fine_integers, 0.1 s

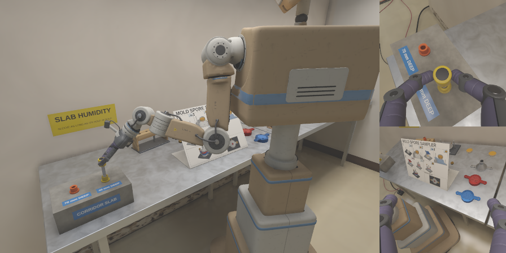R 302 -296 434, 27 76 -58, 80 -52 -30, 126, tips 0 -74 146, 0 74 147. L 12 709 181, -3 71 -70, 100 3 -2, 20, tips 0 19 146, 0 -18 146. Base. Camera -716 461 584, 92 -11 -37, -12 -99 -1
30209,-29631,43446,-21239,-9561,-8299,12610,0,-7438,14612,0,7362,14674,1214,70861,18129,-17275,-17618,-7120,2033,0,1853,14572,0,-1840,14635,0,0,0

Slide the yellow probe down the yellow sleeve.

30203,-29624,43449,-21242,-9567,-8306,12610,0,-7436,14613,0,7360,14675,1256,70903,18113,-17278,-17589,-7099,568,0,788,14182,0,-255,14039,-2,-2,-4
